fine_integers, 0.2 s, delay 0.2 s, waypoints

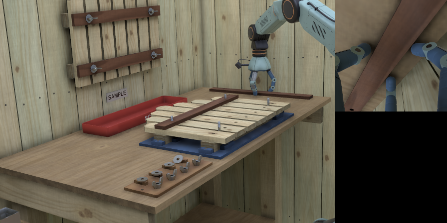R 452 -450 15, 0 1 -100, -13 -99 0, 68, tips 0 -42 146, 36 21 146, -37 21 147. Base. Camera -215 1596 467, 47 -85 -24, -88 -47 -6
45180,-44977,1488,-31300,2026,23,6842,0,-4183,14631,3635,2101,14645,-3719,2120,14657,0,0,0

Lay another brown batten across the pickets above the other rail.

45190,-44967,1367,-31277,2021,37,5889,0,-3770,14628,3255,1914,14644,-3333,1934,14656,-6,35,0
